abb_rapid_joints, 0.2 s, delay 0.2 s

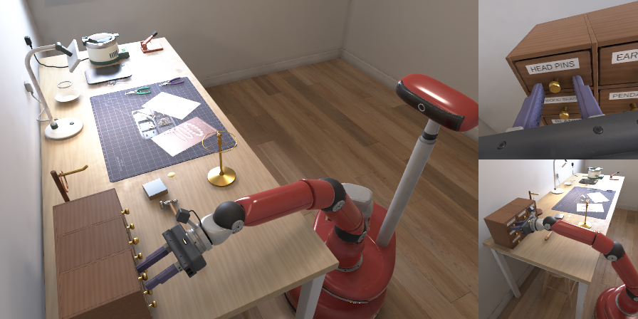R joints 30 27 -11 52 13 24 -8, 669 -440 145, 79 -57 -21, -59 -81 0, 40. Torso joints 89. Camera 970 -106 822, -71 -27 -65, -35 94 -1
MoveAbsJ [29.9,26.9,-11.4,52.0,13.1,24.1,-7.6], vmax, fine, tool0;
g_MoveTo 39.7;
Set_torso [89.4];

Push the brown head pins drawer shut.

MoveAbsJ [26.1,16.8,-12.9,65.7,10.6,20.1,-6.9], vmax, fine, tool0;
g_MoveTo 79.8;
